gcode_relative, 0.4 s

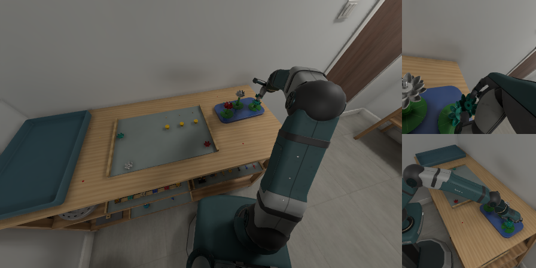R 722 -100 95, 9 19 -98, 90 -44 0, 21, tips 17 22 107, 17 70 108, 6 45 63. Camera 14 181 615, 60 6 -80, 10 -99 0

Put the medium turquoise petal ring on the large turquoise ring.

G91 G1 X-1.4 Y-0.1 Z-5.0 A0.0 B0.0 C0.0 S5.4
